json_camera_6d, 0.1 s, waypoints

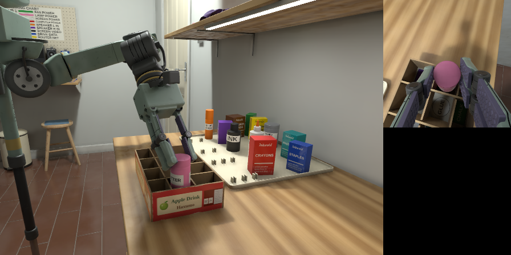R -24 52 456, 35 88 -31, -82 14 -55, 36. Base. Camera 1082, 2 -97 -26
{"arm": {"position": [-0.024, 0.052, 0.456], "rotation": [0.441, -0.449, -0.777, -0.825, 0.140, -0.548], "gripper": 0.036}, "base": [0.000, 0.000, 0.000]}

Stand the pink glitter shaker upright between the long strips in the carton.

{"arm": {"position": [-0.025, 0.074, 0.462], "rotation": [0.441, -0.450, -0.777, -0.824, 0.139, -0.549], "gripper": 0.027}, "base": [0.000, 0.000, 0.000]}
